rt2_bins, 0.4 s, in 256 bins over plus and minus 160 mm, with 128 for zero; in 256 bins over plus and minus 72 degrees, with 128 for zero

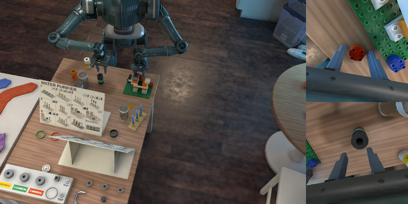R 369 -134 111, 0 0 -100, -28 -96 0, 42. L 336 126 20, 10 7 -99, 49 -87 -1, 48. Base. Camera 1680 146 1567, -58 4 -81, 1 100 4

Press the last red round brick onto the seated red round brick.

0 128 128 128 128 128 128 157 128 128 128 128 128 128 236 128 128 128
